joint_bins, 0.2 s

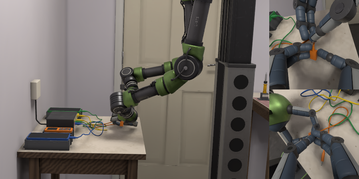R joints 11 -13 90 53 -104 16, 376 -104 878, 35 55 -76, 76 -64 -10, 0, tips 0 -5 145, 12 5 146, -12 5 147. L joints -21 1 65 52 -85 -19, 380 -87 839, 22 -82 -53, -95 -7 -30, 12, tips 0 15 129, 12 -12 130, -12 -15 131. Torso joints 788. Base. Camera 393 1846 1347, -4 -98 -17, -100 3 3

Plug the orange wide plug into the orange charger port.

128 128 128 128 128 128 24 128 123 129 128 132 128 128 133 129 128 128 128 128 128 128 0 128 128 128 128 128 128 128 128 128 128 128 128 128
